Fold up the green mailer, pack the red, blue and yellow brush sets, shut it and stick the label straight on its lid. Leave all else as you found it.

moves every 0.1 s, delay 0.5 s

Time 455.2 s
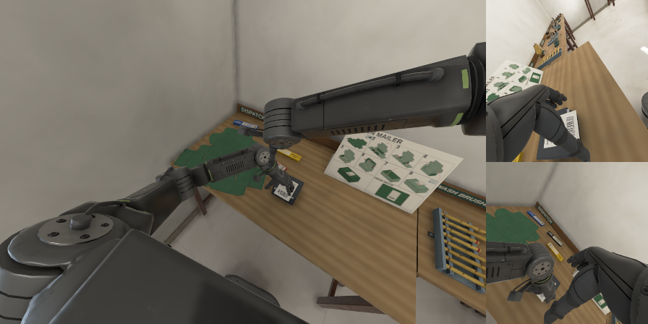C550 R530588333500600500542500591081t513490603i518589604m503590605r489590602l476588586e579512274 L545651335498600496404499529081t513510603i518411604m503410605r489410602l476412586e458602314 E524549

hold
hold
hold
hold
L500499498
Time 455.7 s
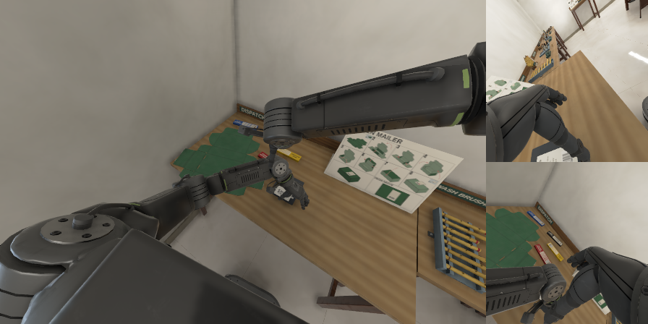C550 R530588333500600500541500591081t513490603i518589604m503590605r489590602l476588586e579512274 L556654325500600496408501540081t513510603i518411604m503410605r489410602l476412586e467605310 E524549

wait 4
R497501498500498500500
R493505496499496501500e504508504
R488509495499492502500e507516507
R482514493499488504500e512524509
R477517491499484506500e515532511 L500499499
R472519488499480507500e518541512
R467519486500477509500e520549512
R464519485502475511500e522558510
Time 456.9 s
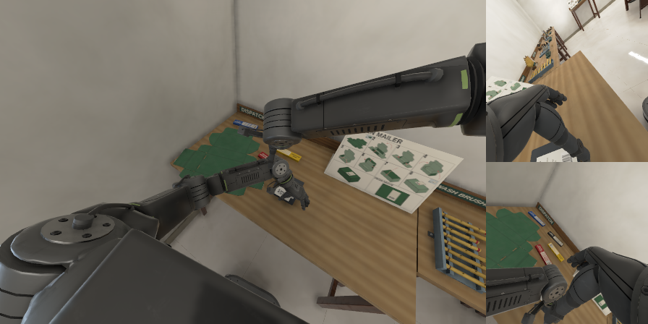C550 R529588333500600500540500592081t513490603i518589604m503590605r489590602l476588586e579513274 L556654325500600496408502540081t513510603i518411604m503410605r489410602l476412586e467606310 E524549

R462516484504474513500e523566507
R463512484508474514500e522576503
R466507486511476516500e522582496
R473503488515478517500e521589488
R482499492518482517500e519592479
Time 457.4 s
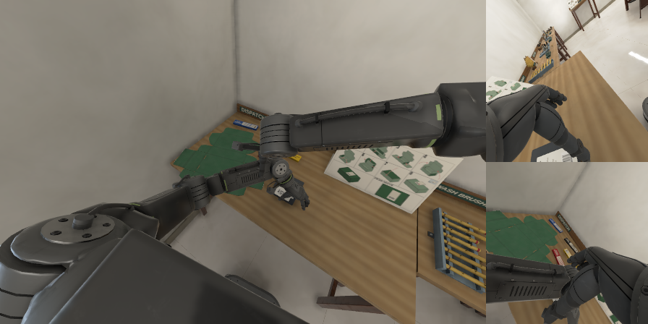C550 R520595329493600497518504598081t513490603i518589604m503590605r489590602l476588586e584525278 L556654325500600496408502540081t513510603i518411604m503410605r489410602l476412586e467606310 E524549

R492497495521487515500e515594470
R505497499524493513500e512594459
R519499502526499510500e508592449
R534502504527506506500e505588438
R548508503526511500500e501581429
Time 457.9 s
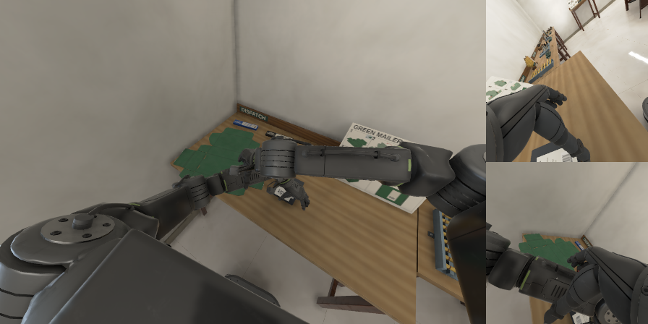C550 R505599324475597502484494598081t513490603i518589604m503590605r489590602l476588586e593553279 L556654325500600496408502540081t513510603i518411604m503410605r489410602l476412586e467606310 E524549

R561515499524516494500e497572421
R571522494522520488500e494562415
R578527486519522482500e492552411
R583535478514524475500e489540410
R594570469497532465500e484531412
